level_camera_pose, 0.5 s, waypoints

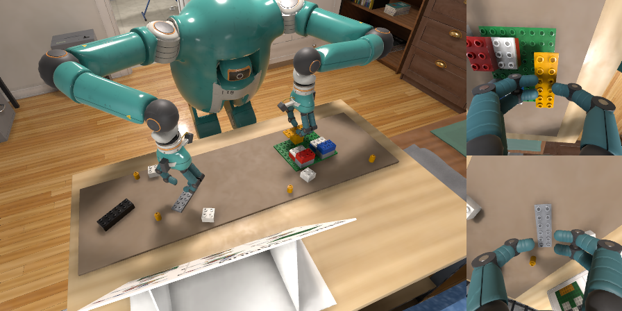R -169 593 494, 1 100 0, 92 -1 -39, 27, tips 0 -23 130, 12 22 131, -12 22 131. L 181 594 715, 1 100 0, -43 0 91, 19, tips 0 19 129, 12 -16 131, -12 -16 130. Base. Camera 1436, -3 70 71, 100 5 0
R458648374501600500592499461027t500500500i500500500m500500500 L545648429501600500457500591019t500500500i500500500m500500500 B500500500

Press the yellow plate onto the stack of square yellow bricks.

L545650429501600500457500590004t500497498i500503498m500502499
